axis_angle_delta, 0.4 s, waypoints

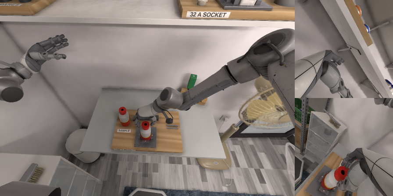R 475 59 182, 0 -1 -100, -7 100 -1, 51, tips 13 17 134, 26 84 136, 7 84 135, -11 43 71. L 584 397 541, 43 -90 10, -90 -43 -3, 104, tips 9 10 133, 25 -112 135, 7 -113 135, -11 -113 131. Camera 132 11 817, 63 7 -77, 11 -99 0

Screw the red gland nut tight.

right position: 0.0 -0.1 0.0; rotation: 0.00 0.01 1.00 56.5; gripper: 5.1; thumb: 0.0 0.0 0.0; ring: 0.0 0.0 0.0
left position: 0.1 -0.1 0.0; rotation: 0.63 -0.56 -0.54 0.1
